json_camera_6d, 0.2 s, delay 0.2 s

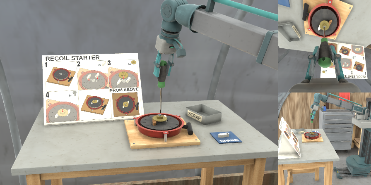R 84 -76 1051, -14 83 54, -91 11 -41, 32. Camera 1341, 1 -96 -29
{"arm": {"position": [0.084, -0.076, 1.051], "rotation": [0.401, 0.543, -0.738, -0.906, 0.115, -0.408], "gripper": 0.032}}

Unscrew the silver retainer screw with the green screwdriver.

{"arm": {"position": [0.079, -0.076, 1.052], "rotation": [-0.645, 0.490, -0.586, -0.739, -0.208, 0.641], "gripper": 0.023}}
